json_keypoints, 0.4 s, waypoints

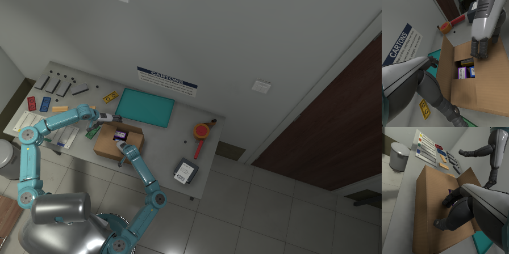R 546 66 119, 0 0 -100, 41 91 0, 46, tips 16 17 124, 21 77 125, 4 79 125. L 620 220 187, -9 8 -99, -76 64 12, 96, tips 16 37 107, 21 -130 106, 4 -130 108. Base. Camera 188 -432 1758, 39 12 -91, 47 -88 8
{"right": {"points": [545.7, 66.0, 239.3, 532.2, 36.3, 119.2, 559.6, 96.6, 119.5], "thumb": [15.8, 16.6, 124.4], "index": [20.7, 76.7, 125.3], "middle": [3.9, 78.8, 125.4]}, "left": {"points": [631.1, 209.8, 305.8, 575.8, 256.4, 193.8, 664.2, 182.6, 179.6], "thumb": [15.6, 36.6, 106.6], "index": [21.0, -130.3, 106.5], "middle": [4.1, -130.4, 108.3]}, "base": [0.0, 0.0, 0.000]}

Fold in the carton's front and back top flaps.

{"right": {"points": [545.1, 65.8, 232.8, 531.1, 35.6, 112.9, 558.4, 96.1, 112.8], "thumb": [14.5, 16.3, 124.5], "index": [21.5, 77.5, 125.4], "middle": [4.5, 79.2, 126.4]}, "left": {"points": [581.8, 197.9, 286.1, 526.4, 243.9, 174.0, 615.0, 170.4, 160.0], "thumb": [15.5, 36.4, 106.7], "index": [21.4, -129.8, 106.8], "middle": [4.1, -130.0, 108.8]}, "base": [-0.1, 0.0, 0.000]}
